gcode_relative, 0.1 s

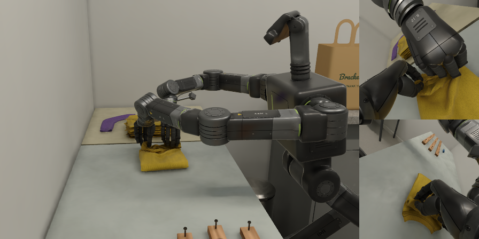R 461 -191 48, 0 1 -100, -3 100 1, 0, tips 16 44 122, 22 58 126, 4 56 125, -13 51 122, -27 53 109. L 564 -183 48, 0 -1 -100, -7 100 -1, 1, tips 15 -42 122, 20 -57 125, 4 -58 125, -13 -53 122, -28 -54 109. Base. Camera 607 1147 587, -12 -94 -31, -99 12 1

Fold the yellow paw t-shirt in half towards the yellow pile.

T1 G91 G1 X0.1 Y-0.8 Z0.3
T1 M100 (thumb) 0.1 -2.7 0.8
T1 M100 (index) -0.1 1.6 0.9
T1 M100 (middle) -0.2 1.0 0.4
T1 M100 (little) 0.0 1.0 0.0
T2 G91 G1 X-0.1 Y-0.5 Z-0.2 A0.0 B0.0 C0.0 S0.0
T2 M100 (thumb) 0.1 2.4 1.7
T2 M100 (index) -0.7 -1.2 0.3
